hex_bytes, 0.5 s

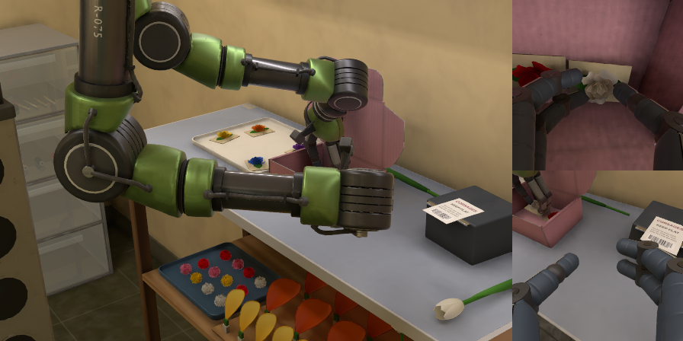R 148 523 1091, 42 40 82, 91 -10 -41, 37, tips 0 -27 145, 12 26 147, -12 26 147. L 114 618 1413, 3 98 19, -57 -14 81, 26, tips 0 24 145, 12 -23 146, -12 -15 146. Base. Camera 651, -2 40 92, 100 4 0

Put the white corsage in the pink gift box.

800800800800800800B488008008008008008008008008007FD80480E800800800B8D80087181180079F80980079C810800800800
